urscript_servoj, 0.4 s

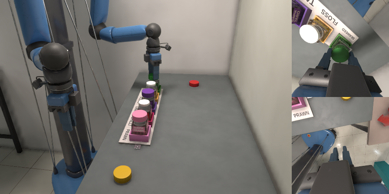R joints 28 -14 121 0 -107 -49, 309 -338 142, 0 0 -100, 36 -93 0, 17. L joints 5 -21 120 0 -99 -136, 301 236 107, 0 0 -100, -75 66 0, 54. Torso joints 804. Base. Camera 830 -733 541, -46 77 -45, 86 50 -2
servoj([0.4947, -0.2518, 2.1181, 0.0049, -1.8675, -0.8563]) # right
rq_move(208) # right
servoj([0.0921, -0.3701, 2.0998, -0.0023, -1.7323, -2.3785]) # left
rq_move(109) # left
set_torso([0.804])
set_base([0.000, 0.000, 0.0000])

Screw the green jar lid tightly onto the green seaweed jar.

servoj([0.4927, -0.2508, 2.1179, 0.0046, -1.8687, -0.8545]) # right
servoj([0.0937, -0.3701, 2.0964, -0.0017, -1.7290, -2.4996]) # left
rq_move(147) # left
